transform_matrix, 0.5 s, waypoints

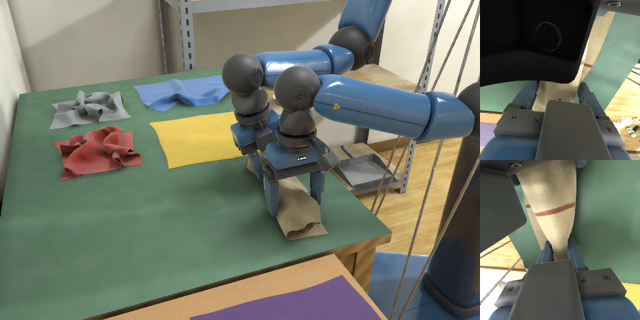R 473 -54 823, -25 1 -97, 97 -3 -25, 30. L 474 67 823, -3 1 -100, -100 3 3, 78. Base. Camera 808 668 1312, -30 -81 -50, -93 36 -2
right matrix: 0.027 0.969 -0.246 0.473 1.000 -0.025 0.011 -0.054 0.004 -0.246 -0.969 0.823; gripper: 0.030
left matrix: -0.031 -0.999 -0.026 0.474 -1.000 0.031 0.006 0.067 -0.005 0.026 -1.000 0.823; gripper: 0.078
base: 0.000 0.000 0.000

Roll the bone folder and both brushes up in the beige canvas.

right matrix: 0.024 0.969 -0.244 0.473 1.000 -0.023 0.008 -0.053 0.002 -0.244 -0.970 0.823; gripper: 0.024
left matrix: -0.031 -0.991 -0.130 0.476 -0.999 0.030 0.010 0.068 -0.006 0.130 -0.992 0.823; gripper: 0.065
